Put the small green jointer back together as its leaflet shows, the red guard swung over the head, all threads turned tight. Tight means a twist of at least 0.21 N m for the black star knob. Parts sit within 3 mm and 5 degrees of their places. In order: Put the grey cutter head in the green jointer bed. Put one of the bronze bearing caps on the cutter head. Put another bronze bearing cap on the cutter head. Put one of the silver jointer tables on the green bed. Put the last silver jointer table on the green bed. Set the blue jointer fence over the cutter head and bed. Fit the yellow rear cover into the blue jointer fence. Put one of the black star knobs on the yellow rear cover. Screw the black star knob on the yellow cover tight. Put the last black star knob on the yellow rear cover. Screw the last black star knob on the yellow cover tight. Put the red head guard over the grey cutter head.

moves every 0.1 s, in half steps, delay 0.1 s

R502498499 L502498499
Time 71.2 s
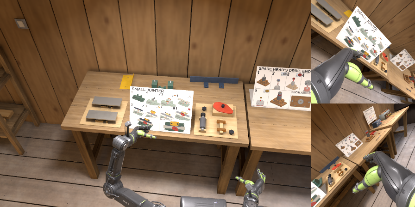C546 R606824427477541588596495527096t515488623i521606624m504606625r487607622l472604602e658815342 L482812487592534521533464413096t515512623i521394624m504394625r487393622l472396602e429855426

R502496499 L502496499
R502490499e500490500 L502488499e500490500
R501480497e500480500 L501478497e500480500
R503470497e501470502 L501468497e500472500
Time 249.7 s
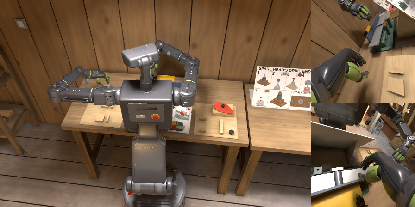C546 R481825625501597477425486435014t515532624i524562626m506561625r490540566l479539560e547785602 L394837620523597511414526456024t515473624i521434626m505434625r487433621l473432610e344780536

R514510567479552508500
R515514577481548507500
R514518574484542508500
R512518557486536509500
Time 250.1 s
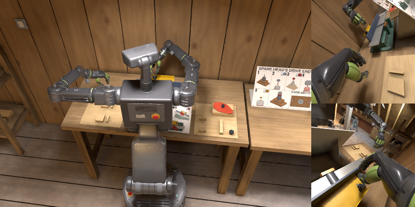C546 R484828640485592464408474471014t515532624i524562626m506561625r490540566l479539560e548789602 L394837621523597511414526456024t515473624i521434626m505434625r487433621l473432610e344780536

R510518539490530508500
R509514524493522505500
R505508515497514503500
R502504506499508503500
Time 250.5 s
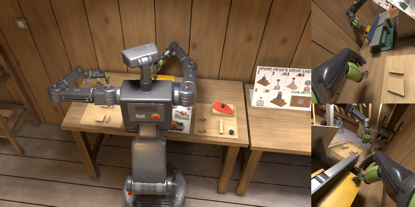C546 R485832648473588461406468493014t515532624i524562626m506561625r490540566l479539560e544793602 L394837621523597511414526456024t515473624i521434626m505434625r487433621l473432610e344780536

R502500499
hold
hold
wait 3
R504496494
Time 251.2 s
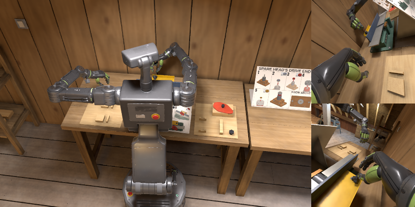C546 R485832649471588462406467495014t515532624i524562626m506561625r490540566l479539560e544793602 L394837621523597511414526456024t515473624i521434626m505434625r487433621l473432610e344780536

hold
hold
hold
Ri500501500
Rt500492502i500510502m499494495
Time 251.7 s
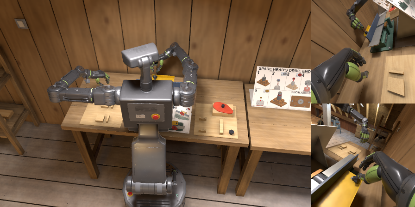C546 R485832649471588462406467495014t515532624i524562626m506561625r490540566l479539560e545794601 L394837621523597511414526456024t515473624i521434626m505434625r487433621l473432610e344780536

Rt499477503i498525503m499483480
Rt500465500i494536499m499483463
Rt500464497i493533496m501489459
Ri494520495m501498470
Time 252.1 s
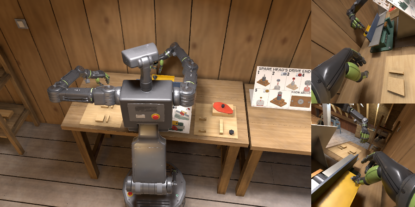C546 R485832649471588462406467495047t515506627i520592627m506543596r490540566l479539560e545794601 L394837621523597511414526456024t515473624i521434626m505434625r487433621l473432610e344780536

hold
hold
Ri499503499
hold
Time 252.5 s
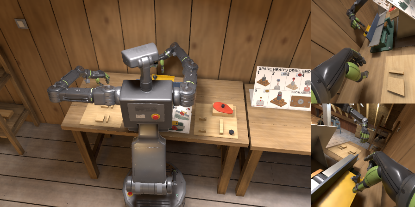C546 R485832649471588462406467495069t515488623i516602625m506543575r490540566l479539560e545794601 L394837621523597511414526456024t515473624i521434626m505434625r487433621l473432610e344780536

hold
hold
R503500497t500506501i500497501
R503504497t500516502i500489502
R503506497502502499500t500516501i500489501
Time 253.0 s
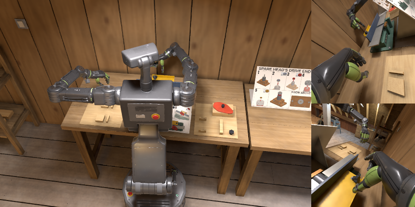C546 R485832649471588462406467495067t515491624i515604624m506543575r490540566l479539560e545794601 L394837621523597511414526456024t515473624i521434626m505434625r487433621l473432610e344780536

R505508496t500512500i500487500
R508510497499502498500t500510500i500489500
R506512498t500514500i500487500
R505512496501500497500t500513500i500487500
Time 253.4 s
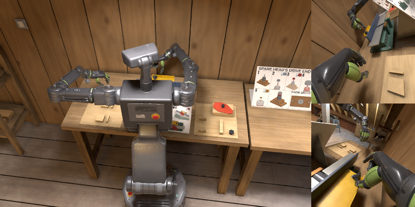C546 R486834649472588462405468496044t515506624i515589625m506543575r490540566l479539560e546795601 L394837621523597511414526456024t515473624i521434626m505434625r487433621l473432610e344780536

R505512496t500505500i500489500e499498498
R505512496502502499500t500503500i500496500m500500499
R503510497i500497500
R503510497t500502500
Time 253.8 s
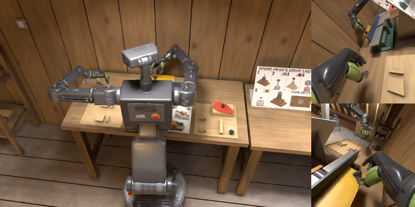C546 R487838649473589463405469497027t515517625i515576625m506543574r490540566l479539560e546796601 L394837621523597511414526456024t515473624i521434626m505434625r487433621l473432610e344780536

R501508497t500504499i500494499
R499506498t501511498i501487498m500500497r500500497l500500498
R499506496t500501500i499500500m500501500r500500501l500501500
R501506496i500504501r500500501l500500501
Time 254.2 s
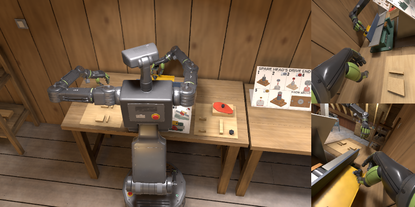C546 R486840649472589463405469497019t515522624i516570625m506543573r490540565l479539559e545796601 L394837621523597511414526456024t515473624i521434626m505434625r487433621l473432610e344780536

R501506497i499507501l500500501
R501506497m500500501
R501506496t500499500
R499506496
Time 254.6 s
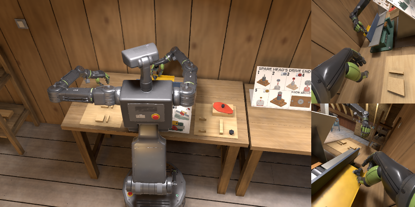C546 R486842649473589463405469497023t515521624i515574625m506544574r490540566l478539560e544797601 L394837621523597511414526456024t515473624i521434626m505434625r487433621l473432610e344780536

R499504496
R499504496
R499506496
R501506496
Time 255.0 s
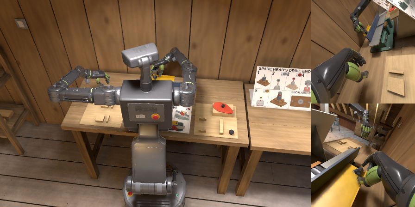C546 R485844649473589463405469497023t515520624i515574625m506544574r490540566l478539560e543798601 L394837621523597511414526456024t515473624i521434626m505434625r487433621l473432610e344780536

R501504497
hold
hold
Rt499499500
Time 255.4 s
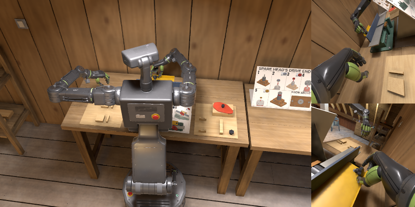C546 R485845649473589463405469497023t515520624i515574625m506544574r490540566l478539560e542798601 L394837621523597511414526456024t515473624i521434626m505434625r487433621l473432610e344780536

hold
Rt499505500i500495500
hold
Ri500495500
Rt499505500i500495500
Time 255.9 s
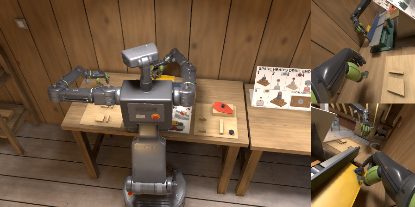C546 R485845649473589463405469497018t516524625i515570625m506544574r490540566l478539560e542798601 L394837621523597511414526456024t515473624i521434626m505434625r487433621l473432610e344780536

Rt499500500i500497500
Rt500506498i501493498m500500499r500500499
Rt501513496i502487496m500500497r500500497l501500497
Rt500510497i501490497
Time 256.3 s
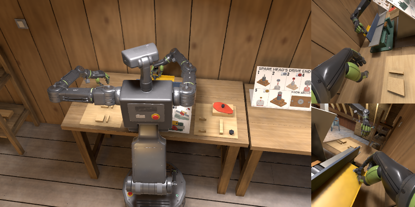C546 R485845649473589463405469497016t516525624i515568625m506544574r490540566l478539560e542798601 L394837621523597511414526456024t515473624i521434626m505434625r487433621l473432610e344780536

Rt500508499i501494499m500500497r500500497
Rm500500497r500500497l501501497
Rm500500497
Ri500493498m500500497r500500497
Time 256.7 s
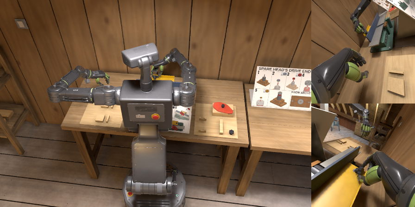C546 R485845649473589463405469497015t516526624i516568625m506544570r490540562l479540556e542798601 L394837621523597511414526456024t515473624i521434626m505434625r487433621l473432610e344780536

Rm500500497r500500497l500500498
R501496496
R501484496m500500497r500501497l500500498
R503470497
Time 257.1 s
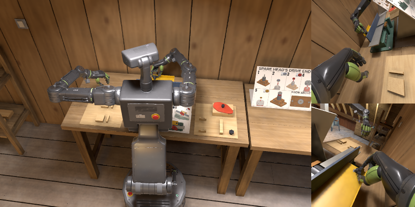C546 R485845649473589463405469497015t516526625i515568625m506544566r490540559l479540553e543798601 L394837621523597511414526456024t515473624i521434626m505434625r487433621l473432610e344780536

R505470496504502499500
R504478492510502498500t500507498m500501498r500501499l500501499
R505484492516502498500
R505486492524504496500e555488488
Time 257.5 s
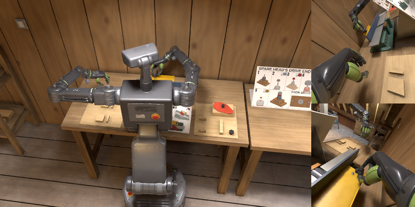C546 R485839649473591468404471496015t516526624i515568625m507544564r490541557l479541552e548797600 L394837621523597511414526456024t515473624i521434626m505434625r487433621l473432610e344780536

R509488490532506495500r499502499l500501499e570484481
R512490487538506494500t500508498i502492498
R515492484540506494500t500510498i502490498
R519492482540506494500t500507499i501493499
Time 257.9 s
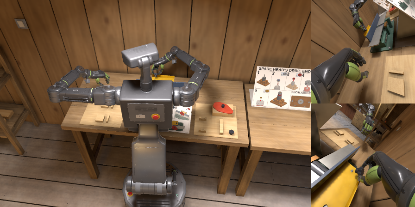C546 R487838648477597494403477493015t515526624i515568625m506545563r490543556l478542551e563794596 L394837621523597511414526456024t515473624i521434626m505434625r487433621l473432610e344780536

R519496482540506492500
R520500484540506492500
R520504484540506492500e549482470
R520508484540506492500
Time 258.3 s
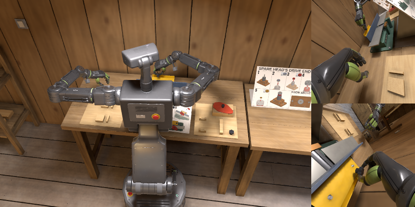C546 R492838646484596525401486492016t515526624i515568625m506545563r490543556l478542551e577791589 L394837621523597511414526456024t515473624i521434626m505434625r487433621l473432610e344780536

R516510486540506492500
R514512486540506492500
R510512488535504491500
R507512491530504493500
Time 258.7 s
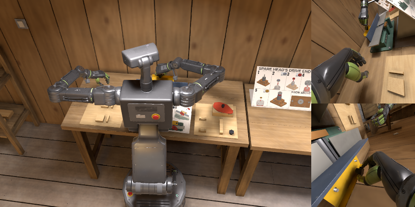C546 R495840644493583555400495494016t515526624i515568625m506545563r490543556l478542551e586789582 L394837621523597511414526456024t515473624i521434626m505434625r487433621l473432610e344780537

R504510494523504494500
R503506497516502496500
R503500497508500499500
hold
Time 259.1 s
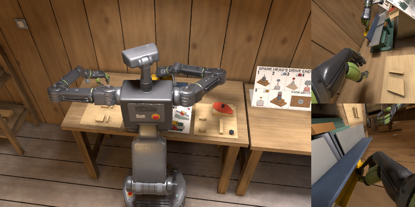C546 R496842644496576565400499495016t515526624i515568625m506545563r490543556l478542551e587791581 L394837621523597511414526456024t515473624i521434626m505434625r487433621l473432610e344780537

hold
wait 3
R502500499
hold
hold
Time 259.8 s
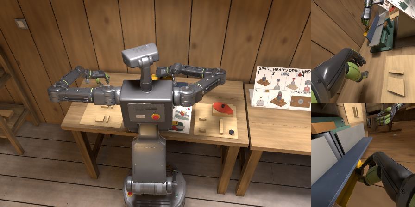C546 R496842644496576565400499495016t515526624i515568625m506545563r490543556l478542551e587792580 L394837621523597511414526456024t515473624i521434626m505434625r487433621l473432610e344780537

hold
R501504497502500499500
R501510497503500501500
R501512497503500501500
R504510499504502501500
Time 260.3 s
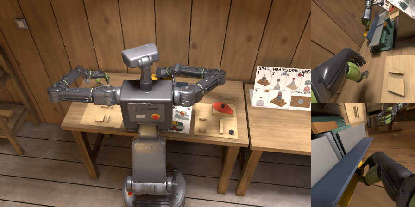C546 R496843644496575566400499495016t515526624i515568625m506545563r490543556l478542551e587793580 L394837621523597511414526456024t515473624i521434626m505434625r487433621l473432610e344780537

R501506497
R501502497501500502500
hold
Rt502508498
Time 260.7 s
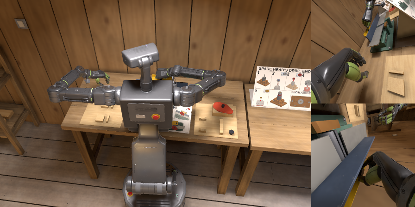C546 R495845644495574567400498495016t515526624i515568625m506545563r490543556l478542551e587795580 L394837621523597511414526456024t515473624i521434626m505434625r487433621l473432610e344780537

Rt502506499i501495499
Rt500502500i500498500
Rt500499500i500501500
Rt500497500i500503500
Rt500495500i500505500
Rt500494500i500506500m500499505r500498504l500498504
Rt500496500i500503500m500498507r500499503l500499503
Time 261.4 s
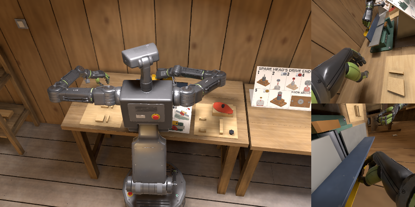C546 R496845644495574567400498495020t515523624i515571625m506545563r490543556l478542551e587795580 L394837621523597511414526456024t515473624i521434626m505434625r487433621l473432610e344780537

Rm500498508r500498507l501498506
Rm500500506r500500504l501500503
Rm500501504r500500504l500500503
Rm500501503r500500502l500500502
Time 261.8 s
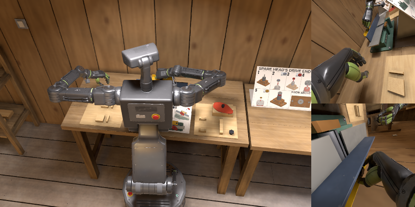C546 R496845644495574567400498495024t514519624i515575625m507543571r490541562l478540556e587795580 L394837621523597511414526456024t515473624i521434626m505434625r487433621l473432610e344780537

Rr500500502
R503494497r500500502
R503482497l501500501
R502470499r500499501
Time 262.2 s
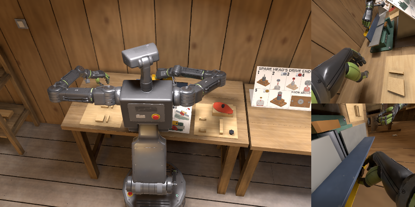C546 R496845644495574567400498495025t514519624i515575625m507544574r490541565l478540558e587795580 L394837621523597511414526456024t515473624i521434626m505434625r487433621l473432610e344780537

R502470499496500499500r500499501
R502478499489500498500l500499501e496466512
R503484501480500497500e488458519
R501486504471500496500
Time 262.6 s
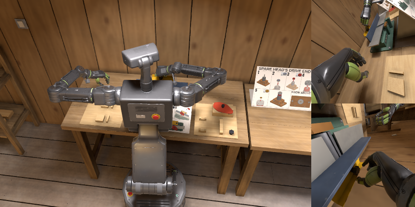C546 R496839644496577564400499495025t514519624i515575625m507544574r490540566l479539559e587790581 L394837621523597511414526456024t515473624i521434626m505434625r487433621l473432610e344780537

R502486506462500495500
R502484506455502493500
R502480506450502493500
R502482506450500493500
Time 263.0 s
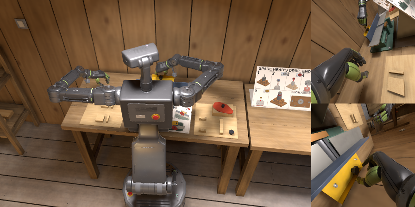C546 R496837645500591541400502496025t514519624i515575625m507544574r490540566l478539560e582782587 L394837621523597511414526456024t515473624i521434626m505434625r487433621l473432610e344780537

R501484504456500495500
R501486502464500496500
R501490502475500496500
R503494501484500497500
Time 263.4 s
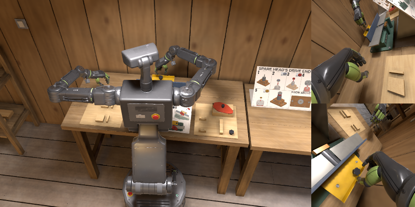C546 R496834645504600508400504495025t514519624i515575625m507544574r490540566l478539560e572781593 L394837621523597511414526456024t515473624i521434626m505434625r487433621l473432610e344780536

R504496499491500499500
hold
hold
hold
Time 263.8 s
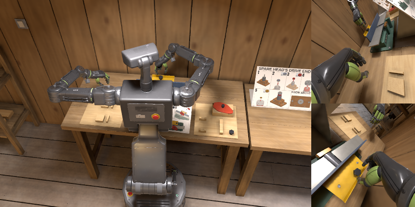C546 R496834645505600500400505494025t514519624i515575625m507544574r490540566l478539560e569781595 L394837621523597511414526456024t515473624i521434626m505434625r487433621l473432610e344780536

Rt500497501i501505501m499500504
Rt500488501i501515501m499501519
Rt500477500i504521501m497528544
Rt501474498i506522499m499553546
Rt501480497i506515498m501558529
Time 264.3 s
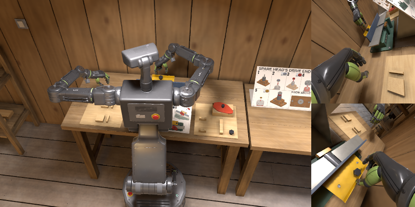C546 R496834645505600500400505494044t514508626i516589627m505546596r490540566l478539560e569781595 L394837621523597511414526456024t515473624i521434626m505434625r487433621l473432610e344780536

Ri505510498m502539508
Rm502517499
Rm501506499
Rt500499500
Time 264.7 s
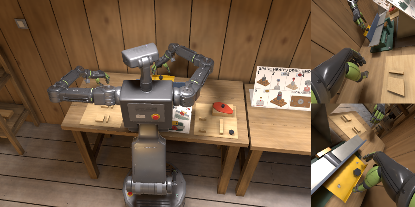C546 R496834645505600500400505494096t515488623i523605625m506604626r490540566l478539560e569781595 L394837621523597511414526456024t515473624i521434626m505434625r487433621l473432610e344780536

hold
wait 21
R501502497t500515501i500486501m500490500
R501504497t500517501i500484501m500487500
R502506499t500516501i500486500m500487500
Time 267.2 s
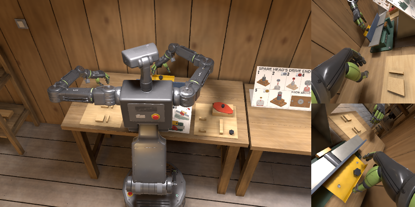C546 R496834645505600500400505494096t515490623i524603625m507604625r490540566l478539560e569782595 L394837621523597511414526456024t515473624i521434626m505434625r487433621l473432610e344780536

R500508500t500513500i500488500m500487500
R500508500t500507500i500493500m500488500
R501508497t500506500i500494500m500488500
R501510497500498500500t500505500i500495500m500495500e496496501
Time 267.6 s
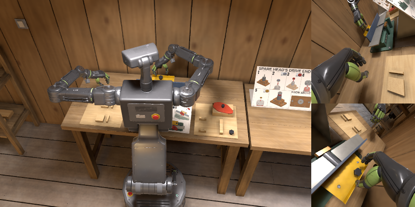C546 R496836646505600500400505494061t515510624i523584625m506586625r490540566l478539560e568783595 L394837621523597511414526456024t515473624i521434626m505434625r487433621l473432610e344780536

R502510499t500501500i500499500m500501500e494502502
R500508500t500506500i500496500m500499500r500500499l500500499e494504502
R500510500t500501500i500499500m500498500r501500500l501500500e494506502
R500510500t500506500i500496500m500496500r500500499l501500499
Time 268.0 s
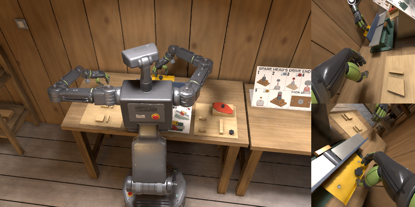C546 R496839646505600500400505493053t515513624i523581625m506582625r490540566l478539560e568783595 L394837621523597511414526456024t515473624i521434626m505434625r487433621l473432610e344780536

R499510498500498500500t500499500i500500501m500500501r500500501l501500500
R499510498i501500500m500499500
R501510497i500501500
R502508499m500499500
